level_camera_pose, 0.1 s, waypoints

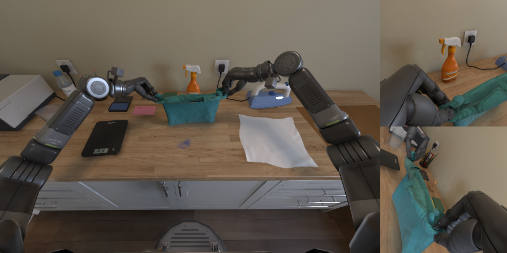R 150 343 497, -30 94 17, -81 -34 47, 0, tips 15 38 125, 23 51 126, 4 48 126, -13 47 122, -27 49 110. L -145 363 497, 68 74 3, -14 17 -98, 1, tips 15 -35 125, 17 -52 126, 5 -50 126, -12 -47 122, -28 -49 109. Base. Head 0 48. Camera 1480, 0 74 67, 100 0 0
R537586374470594517419466547000t500500500i500500500m500500500r500500500l500500500 L464591374568574503486517402001t500500500i500500500m500500500r500500500l500500500 B500500500 E500500

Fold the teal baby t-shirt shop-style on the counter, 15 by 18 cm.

R537586375471594516418467547001t503526490i496485494m500494497l500501500 L464591374567574503486516402000t502476490i502515494m500508496 B499500500 E499499
